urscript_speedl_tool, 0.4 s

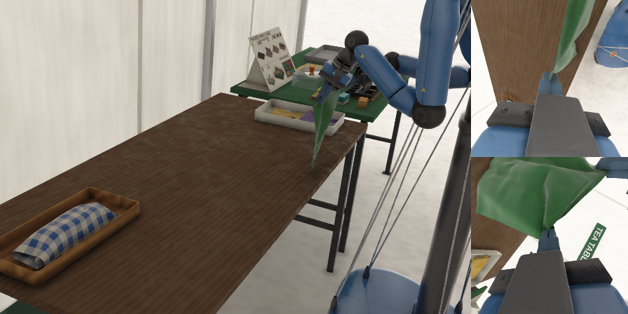R 427 552 2014, -88 40 -26, -14 -74 -66, 2. L 327 545 1807, -37 91 17, 83 40 -39, 5. Base. Camera 1632, 3 40 92, 100 -7 0

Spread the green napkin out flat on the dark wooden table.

speedl(in_tool([0.000, 0.000, 0.000, 0.00, 0.00, 0.00]), a=5) # right
rq_move(255) # right
speedl(in_tool([0.000, 0.000, 0.000, 0.00, 0.00, 0.00]), a=5) # left
rq_move(254) # left
set_base([0.000, 0.000, 0.000])
